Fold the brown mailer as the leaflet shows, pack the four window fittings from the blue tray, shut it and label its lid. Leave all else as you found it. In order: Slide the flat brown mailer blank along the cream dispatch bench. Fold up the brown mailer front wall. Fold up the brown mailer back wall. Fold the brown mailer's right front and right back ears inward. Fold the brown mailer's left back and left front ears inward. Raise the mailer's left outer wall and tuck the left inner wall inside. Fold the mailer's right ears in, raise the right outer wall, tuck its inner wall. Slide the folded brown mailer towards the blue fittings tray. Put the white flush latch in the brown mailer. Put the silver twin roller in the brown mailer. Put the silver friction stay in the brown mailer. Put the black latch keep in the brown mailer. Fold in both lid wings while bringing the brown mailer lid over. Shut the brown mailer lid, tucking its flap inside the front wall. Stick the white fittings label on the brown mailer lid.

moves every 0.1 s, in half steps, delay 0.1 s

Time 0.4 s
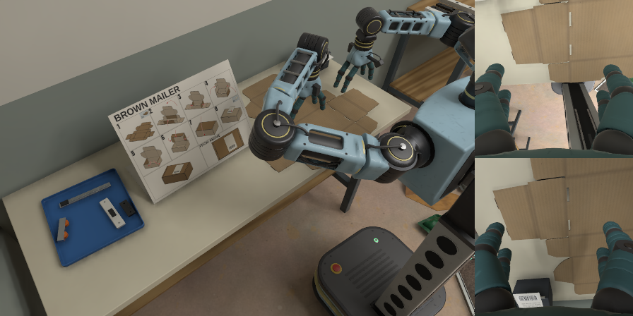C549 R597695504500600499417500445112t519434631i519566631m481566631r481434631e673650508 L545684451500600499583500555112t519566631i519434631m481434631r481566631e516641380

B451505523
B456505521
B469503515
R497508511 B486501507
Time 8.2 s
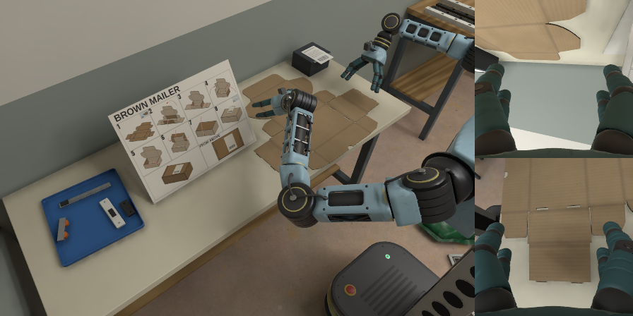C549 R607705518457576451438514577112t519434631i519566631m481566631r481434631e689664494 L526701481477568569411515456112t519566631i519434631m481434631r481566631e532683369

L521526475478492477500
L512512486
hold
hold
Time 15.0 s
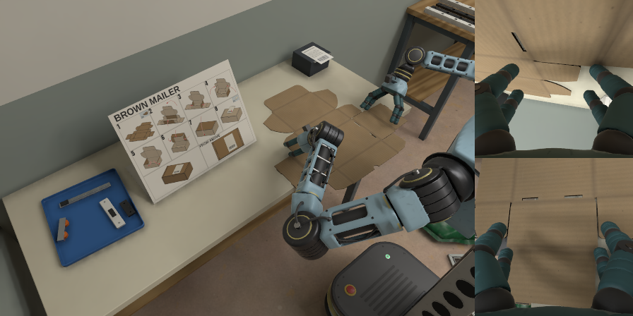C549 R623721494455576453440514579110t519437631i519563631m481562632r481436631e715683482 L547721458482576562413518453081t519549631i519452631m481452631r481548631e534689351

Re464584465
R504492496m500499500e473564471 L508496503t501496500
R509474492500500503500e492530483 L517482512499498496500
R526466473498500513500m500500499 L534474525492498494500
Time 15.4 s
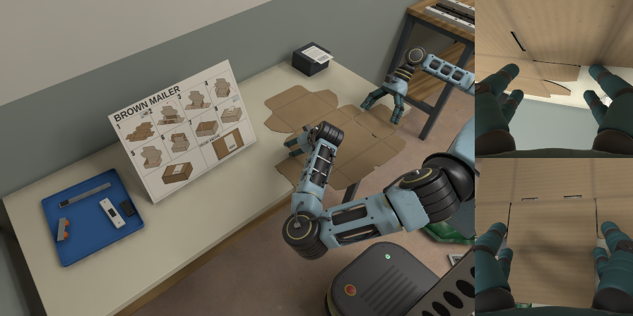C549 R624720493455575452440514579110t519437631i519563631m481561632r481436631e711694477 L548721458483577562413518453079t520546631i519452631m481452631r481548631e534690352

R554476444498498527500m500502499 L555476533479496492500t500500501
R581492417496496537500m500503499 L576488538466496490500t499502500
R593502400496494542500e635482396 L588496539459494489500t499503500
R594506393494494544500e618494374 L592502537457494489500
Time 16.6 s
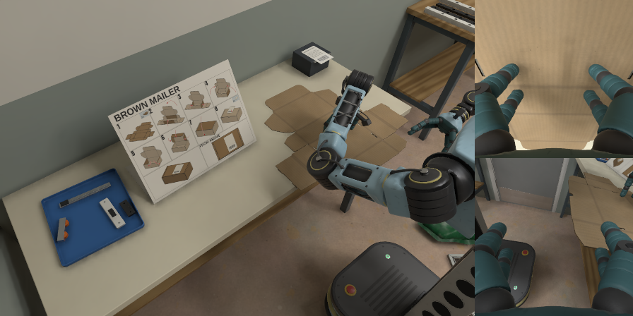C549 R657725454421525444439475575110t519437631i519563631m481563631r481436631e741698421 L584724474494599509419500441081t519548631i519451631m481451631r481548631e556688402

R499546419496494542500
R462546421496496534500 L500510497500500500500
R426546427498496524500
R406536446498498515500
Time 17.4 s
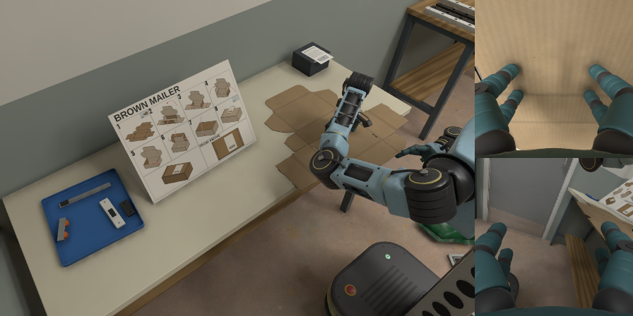C549 R639733439419503441445462575110t519437631i519563631m481563631r481436631e729709414 L584725474494600508419500441081t519549631i519452631m481451631r481548631e557689402

R474428516503500497500
R476420525504500496500m500501500
R473422533506500495500m500504499 Lt500500501
R464432544507500493500m500507498 Li500499501
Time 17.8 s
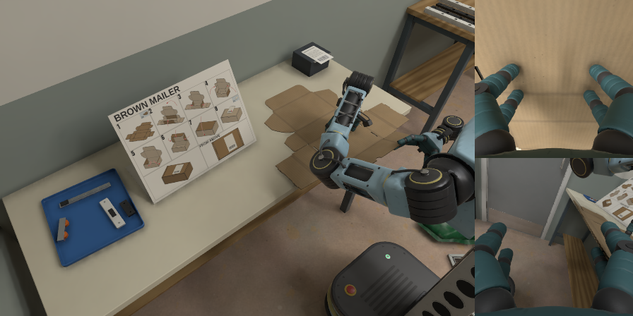C549 R635722442419506442444463574110t519437631i519563631m481557633r481436631e729709418 L584725474494600508419500441081t518549631i519452631m481451631r481548631e557689402

R457446554509500492500m500509498
R451464562510500490500m500510497
R449482569510500490500m500511497
R451500568509502492500m500513496
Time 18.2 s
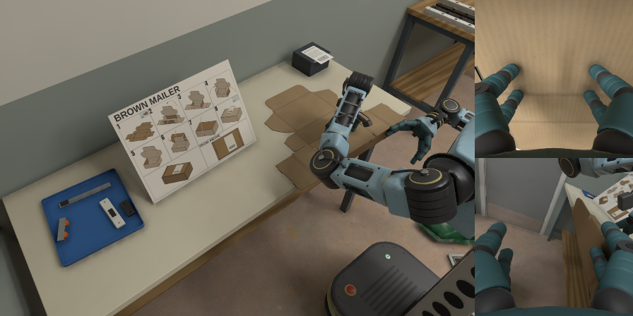C549 R628715452420514441441463572110t519437631i519563631m481557633r481436631e725712430 L584725474494600508419500441081t518549631i519452631m481451631r481548631e557689402

R455516563506502495500m500514495
R472514537m500514495 Li500499500
R499498501m500513495
R528490466500502500500m500510495 Li500498500
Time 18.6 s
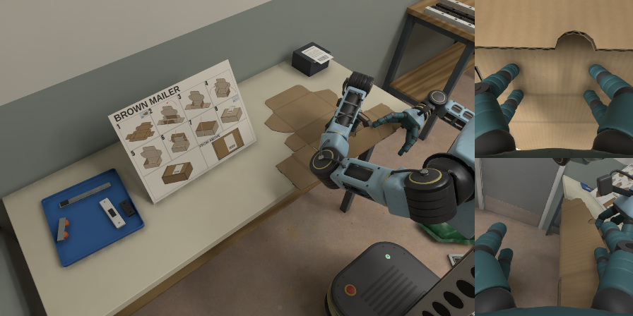C549 R623717459420517442440463571110t519437631i519563631m481566631r481436631e721714437 L584725474494600508419500441081t518549631i519452631m481451631r481548631e557689402

R553494442499500501500
R574512445499500501500
R589534461499500499500m500501499 Lt501500500
R588546495500500497500m500499500
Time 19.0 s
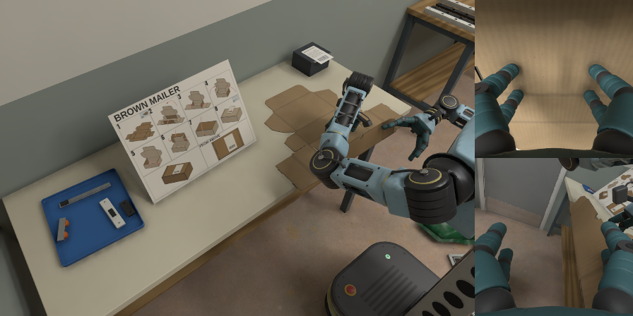C549 R633718451420516443441462572110t519437631i519563631m481571628r481436631e729710427 L584725474494600508419500441081t518549631i519452631m481451631r481548631e557689402

R571550532m500497501
R535538558m500496502
R490524569m500496502
R453510558m500497502 Lt500500499
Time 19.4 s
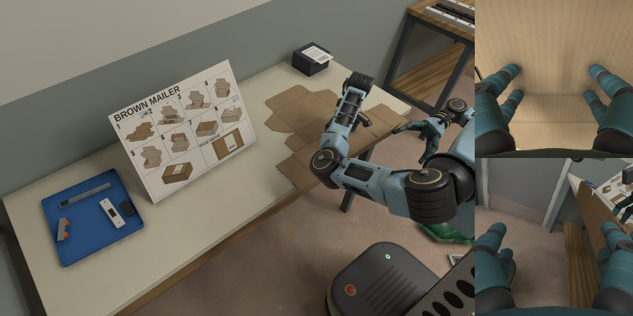C549 R641725458420517442441463572110t519437631i519563631m481565630r481436631e730709429 L584725474494600508419500441081t519549631i519452631m481451631r481548631e557689402

R425502534m500499501
R418500506
R423498482
R442498472 Li500498501
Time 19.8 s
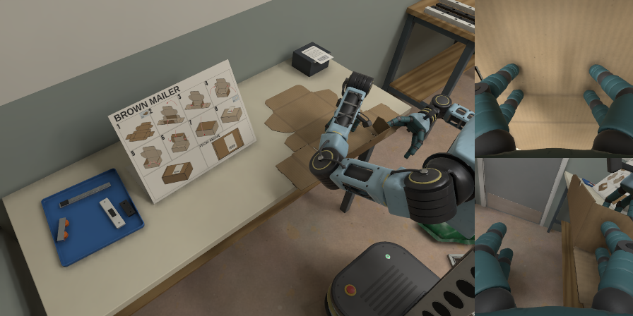C549 R629725462420517442440463571110t519437631i519563631m481564631r481436631e723713436 L584725474495600508419501441081t519549630i519452631m481451631r481548631e557689402

R465498478 Lt500500501
hold
hold
hold
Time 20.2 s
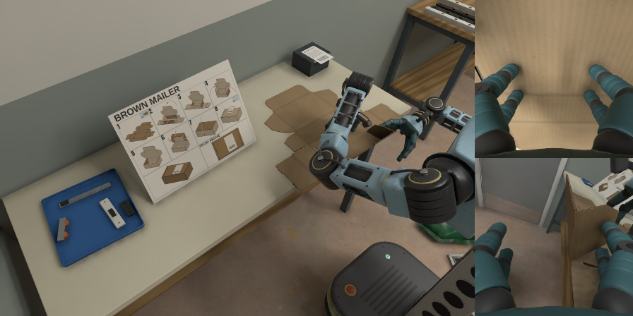C549 R624725459420517442441463572111t519437631i519564631m481564631r481436631e721714436 L584725474495600508419500441081t519549631i519452632m481451631r481548631e557689402

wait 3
R497500500 Li500497500
R497502500
hold
hold
Ri500499500
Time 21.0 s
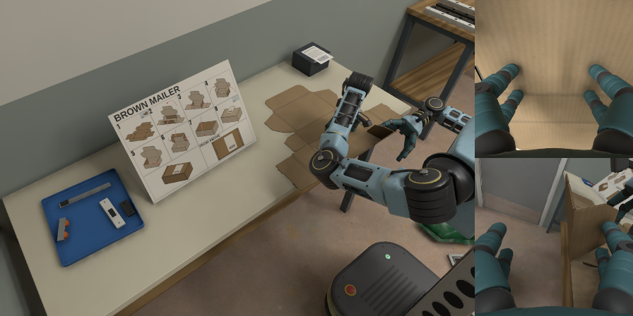C549 R624725459420517442441463572111t519437631i519564631m481564631r481436631e721714436 L584725474495600508419500441081t519549631i519451631m481451631r481548631e557689402

hold
hold
R519492515497500497500 Li500497499
R538484533492502494500 L500508497
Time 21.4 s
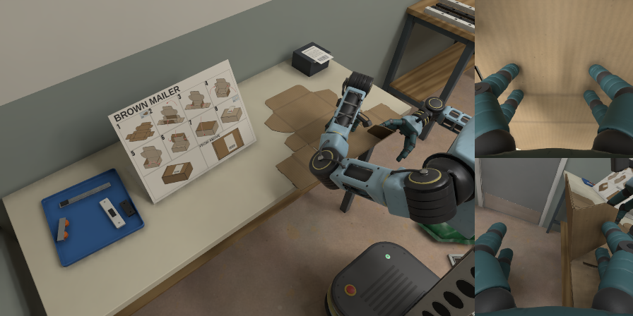C549 R625725460420517442441464572111t519437631i519564631m481564631r481436631e721714436 L584725474495600508419500441081t519549631i519451631m481451631r481548631e557689402

R556474552485502490500 L502494493500494500500
R559466560478504485500 L506480489500488500500e493488501
R543460558471506481500 L510478485500474497500e486478502
R522456548467506476500 L515482481499464496500i500501500e481470504
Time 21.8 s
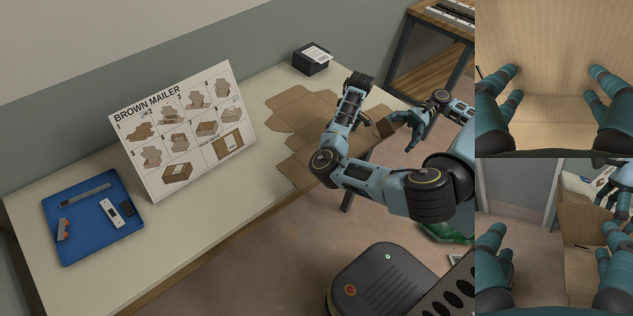C549 R633720469420517442440476576110t519437631i519563631m481564631r481436631e725710441 L585723473494600507423500436084t519549631i519449631m481451631r481548631e556688402

R504458540463508475500 L515492478497456494500e479470503
R496458537461508473500 L515496478495452494500i500502501e479466503
R492460538461508473500 L515496478493452493500e483474502
R491460541461508473500 L518496478495452491500e487478501
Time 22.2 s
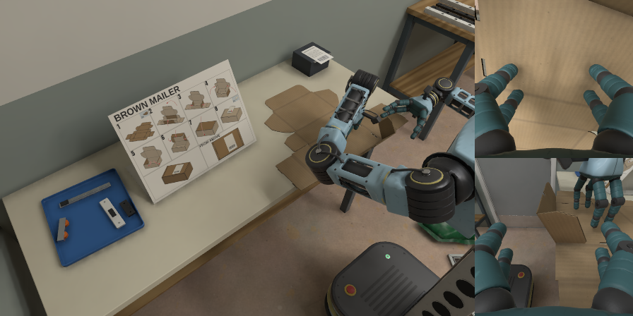C549 R634713476420516442442503581110t519437631i519563631m481564631r481436631e725708448 L588722470496600504442501419082t519549631i519451631m481451631r481548631e553683403

R490462542461508473500 L516498477495452491500i500501500e489484500
R490462542460508474500 L515502478496454493500e493492498
R487464545461508473500 L512516483496464496500
R484466545461508473500 L509528489500478497500
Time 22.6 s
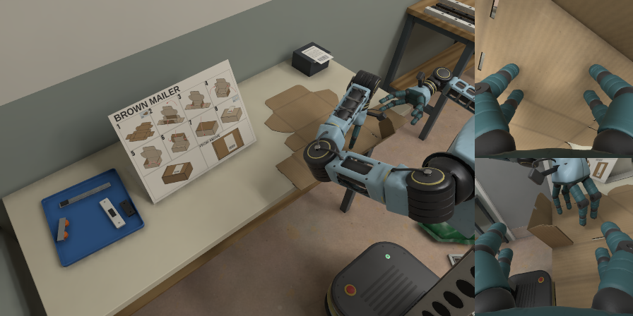C549 R632707483420515442447530580110t519437631i519563631m481564631r481436631e723705456 L590723467499600501465500407081t519549631i519452631m481451631r481548631e551681402

R481470547461508473500 L506524492507490504500
R478476547463510475500 L505512490517496509500
R473484550463510475500 L505498490523498516500
R468488551461510473500 L505496490529500519500
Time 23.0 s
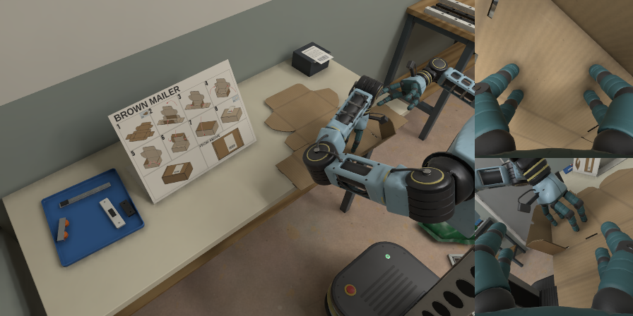C549 R629703492420515442457554573110t519437631i519563631m481564631r481436631e720702464 L591725466495600507469505405081t518549631i519452631m481451631r481548631e550683400

R466494554461508473500 L505496490530500521500
R464498555461508473500 L503496492529500519500
R461500555463508472500 L502500493521500513500r500501500
R460502557463510472500
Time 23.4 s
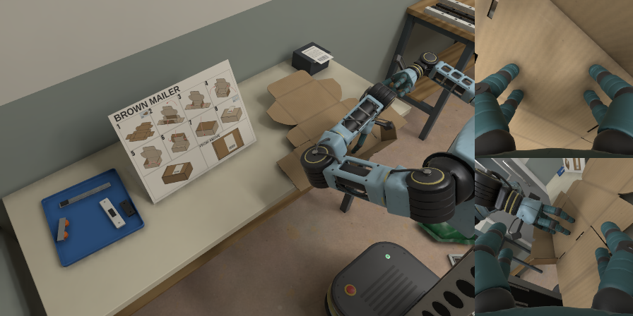C549 R623703501420514442470575559110t519437631i519563631m481564631r481436631e712700471 L592724465484596521468516407081t518549631i519452631m481451631r481548631e548683398

R463504557463510472500
R464510555461510473500
R469516548463510475500
R473524539464508473500
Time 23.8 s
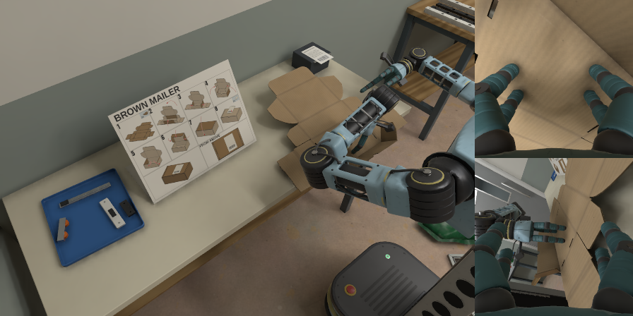C549 R617704511419513442485590542110t519437631i519563631m481564631r481436631e702697477 L592724465483596523468516407081t518549631i519452631m481451631r481548631e548683398

R472532526464508473500
R466534510466508475500
R445526482475506482500
R427514456
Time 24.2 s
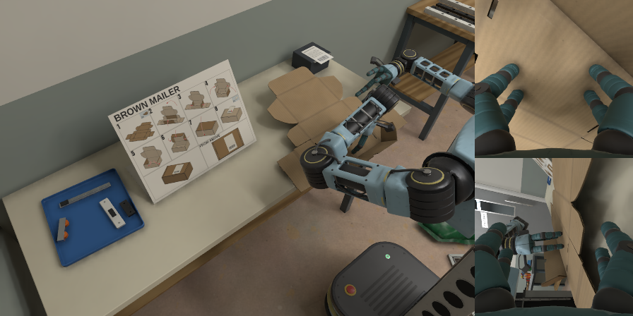C549 R610710513419513443500597522110t519437631i519563631m481564631r481436631e696697479 L592724465483596523468516407081t518549631i519452631m481451631r481549631e548683398

R413504439
R408500433 L499504499501502499500
R415498437 L496506501495502494500
R427498445504500502500e478512491 L494510503486500488500
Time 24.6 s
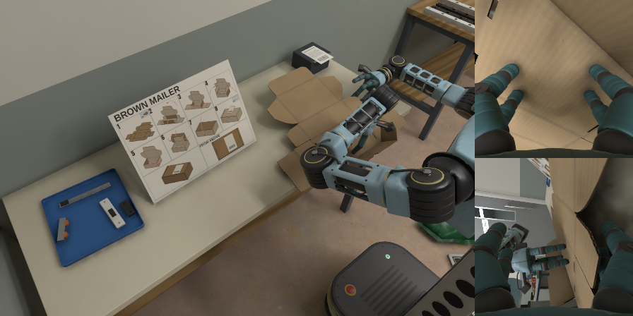C549 R597710504419514443501598522110t519437631i519563631m481564631r481436631e691700477 L592724465484596522468516407081t519549631i519452631m481451631r481549631e548683398

R453496456512500508500m500499500 L494512505478500482500t500499500
R481496465523498516500 L494516505472500479500
R502498473532496522500 L494518505472500479500
R509496478534494525500 L496518504474502481500
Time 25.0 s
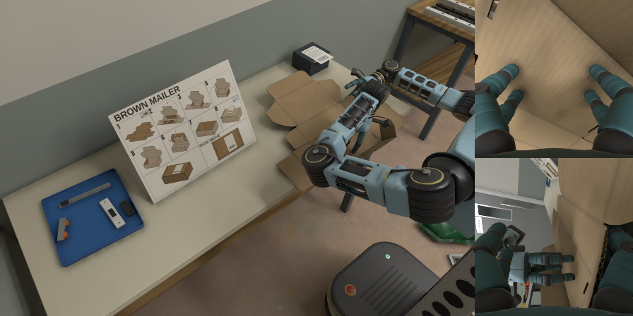C549 R592710498418514444495595532112t519437631i519566630m481566630r481436631e691702475 L591725466494599508469506405081t519549631i519452631m481452631r481550631e550683400

R506496483526494519500m500496501 L496516501482502487500
Ri500495502 Li500499500
Rm500495502 L499514499t500501500r500499500
Ri500494503m500494502
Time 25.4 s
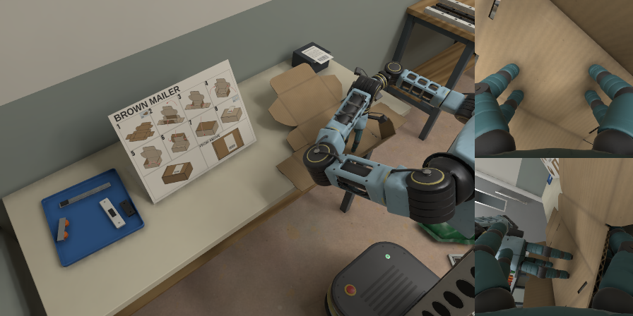C549 R593710496419514444487590542112t519437631i519567630m481566630r481436631e693703474 L591725466499600502470502405080t519548631i519452631m481452630r481550631e551683401

Ri500493503m500493503 Lm500499501
Ri500492503
R499488487506496503500t500488495i500505498m500506498r500488495 Lr500498500
R502476473514492509500t500476487i500521488m500522488r500476487 Lm500498502r500498501
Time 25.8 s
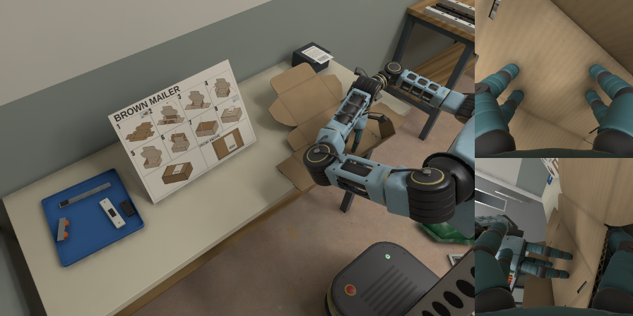C549 R593710496419514444486590542112t519435630i519567630m481567630r481435631e693703474 L591725466499600503470502405081t519549631i519452631m481452630r481550631e551683401

R507468458523486516500t500471482i500532478m500532478r500471482 Lr500497501
R512470445530480521500i500529477m500531476r500478485
R517482448533476524500i500521480m500525477
R526496460534476525500i500512486m500517481
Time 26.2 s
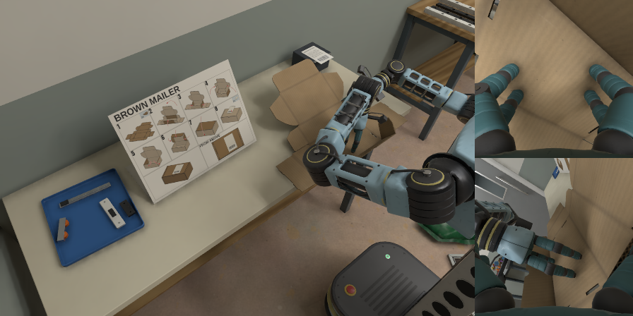C549 R595706489422515439473580553112t519409615i519598609m481596611r481408615e695704473 L591725466499600503470502405081t519549631i519451631m481452632r481549631e551683401

R529506470533474527500i500507491m500511486
R533512474533474529500i500505494m500507491 Lt500499500
R533514477531472531500i500504495m500499501 Lm500497500r500496500
R535518479531472531500i500503496m500496504
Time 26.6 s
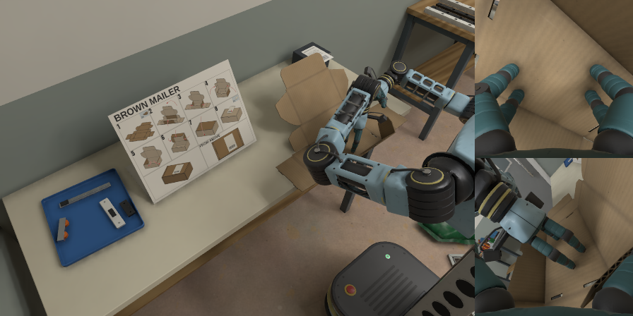C549 R601708485428515432455564562112t519408615i519600607m481599608r481407614e697705472 L591725466499600501470501405082t519549631i519451631m481452632r481550631e551683401

R533520480530472532500i500502498m500495505
R532524481530474532500i500501499
R529526481530478535500i500500499 Lt500499501
R526526478530484535500i500499501
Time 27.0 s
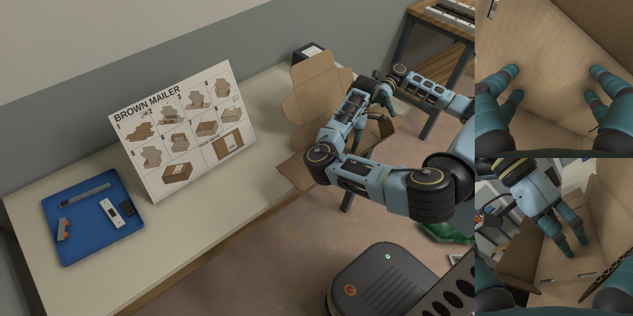C549 R606711483435515426436542564112t519408615i519600607m481594613r481407614e697706471 L591726466500600501470501405081t519549631i519451631m481452632r481549631e551683401

R523528478531486537500i500498502 Lm500497499r500497501
R519530479531488537500i500497503 Lt500498501
R515532484534490534500i500496504
R509532486537494531500i500496503
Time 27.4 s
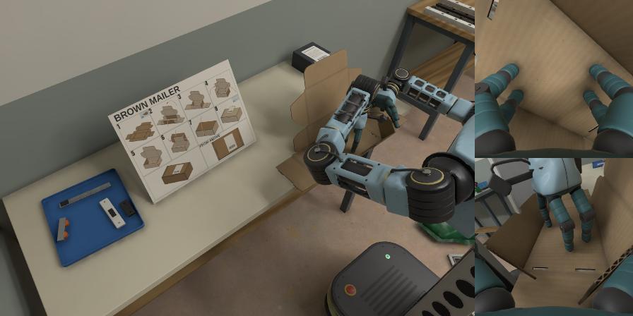C549 R610716481436516425427516566112t519408615i519597610m481594613r481407614e699708467 L591726466500600500469500405082t519549631i519451631m481451631r481547631e551683402

R503530486537502525500i500497502 Lt500498500r500499500
R498528483534512525500i500497501 Lm500498500
R492524480526522519500i500500499
R490516477517528512500 Lr500500501
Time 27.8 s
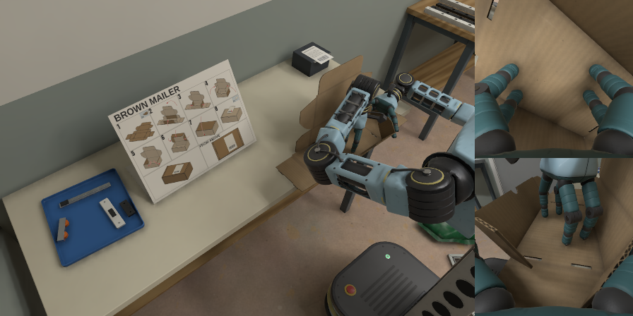C549 R610720479429520433430491571112t519408615i519590616m481594613r481407614e704710462 L591726466500600500469500405082t519549631i519451631m481450631r481547631e551683402

R489508480507526504500i500504496
R492502486503516500500i500505495e525504480 Lm500499500
Rt500497497i500506494e512498495 Li500500501
Rt500497497i500507494 Lr500500501
